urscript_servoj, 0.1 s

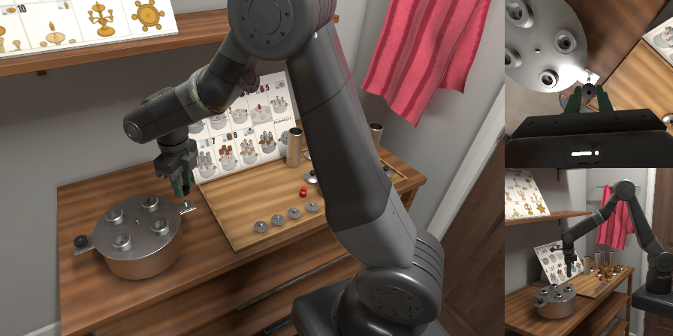R joints -41 38 83 0 59 -4, 484 287 167, 0 -1 -100, 72 -70 0, 28. Torso joints 494. Base. Camera -124 322 703, 73 -27 -63, -35 -94 -1
servoj([-0.7234, 0.6686, 1.4558, -0.0018, 1.0232, -0.0761])
rq_move(190)
set_torso([0.494])
set_base([0.000, 0.000, 0.0000])

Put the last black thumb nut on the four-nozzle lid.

servoj([-0.7255, 0.6878, 1.4616, -0.0033, 0.9882, -0.0714])
rq_move(220)
